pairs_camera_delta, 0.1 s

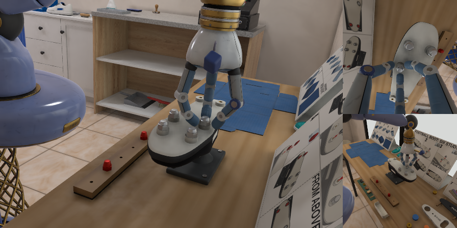R 59 5 540, -8 92 39, -77 -31 56, 26, tips 0 -22 146, 18 10 146, -18 11 146. Base. Camera 356, 8 -92 -38

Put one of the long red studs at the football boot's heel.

position x=+0 y=-12 z=-4 rotation rx=+2.1 ry=-23.9 rz=-9.9 grip=+1 thumb thumb_x=+0 thumb_y=+1 thumb_z=+0 index index_x=+0 index_y=+0 index_z=+0 middle middle_x=+0 middle_y=+0 middle_z=+1 | base forward=+0 left=+0 turn_left=+0.0
